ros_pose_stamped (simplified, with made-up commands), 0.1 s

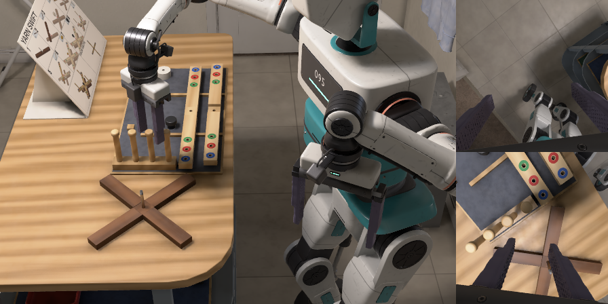R 504 -194 169, 1 0 -100, -40 91 0, 55. L 310 391 321, 0 0 -100, 67 -74 0, 128. Base. Camera 789 1193 1287, -25 -72 -65, -94 35 -3
right_pose: {position: {x: 0.5040, y: -0.1941, z: 0.1693}, orientation: {x: -0.207, y: 0.978, z: 0.000, w: 0.003}}
right_gripper: {position: 0.0554}
left_pose: {position: {x: 0.3095, y: 0.3911, z: 0.3208}, orientation: {x: 0.933, y: 0.361, z: 0.001, w: 0.001}}
left_gripper: {position: 0.1280}
base: {forward: 0.0000, left: 0.0000, turn_left: 0.000}

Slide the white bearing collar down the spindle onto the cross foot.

right_pose: {position: {x: 0.4836, y: -0.2528, z: 0.1744}, orientation: {x: -0.210, y: 0.978, z: 0.003, w: -0.001}}
left_pose: {position: {x: 0.3095, y: 0.3907, z: 0.3211}, orientation: {x: 0.933, y: 0.361, z: 0.002, w: 0.000}}
base: {forward: -0.0002, left: 0.0000, turn_left: 0.000}
